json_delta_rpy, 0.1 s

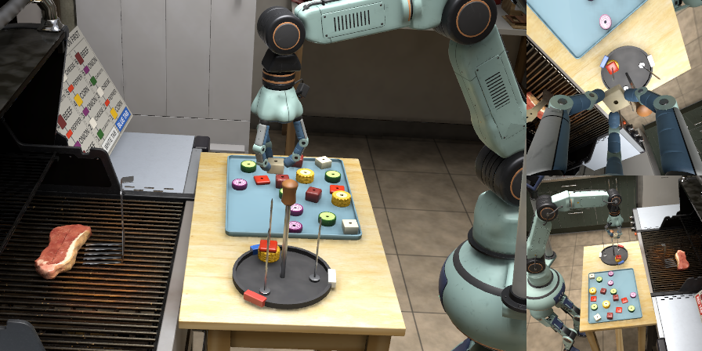R 411 281 1183, -3 3 -100, -72 69 4, 34, tips 0 -25 146, 22 12 146, -23 13 146. Base. Camera 18 1499 1832, 28 -83 -47, -94 -35 6

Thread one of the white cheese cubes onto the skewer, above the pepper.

{"arm": {"position": {"x": 1.1, "y": 0.1, "z": -11.3}, "grip": 0.14}}
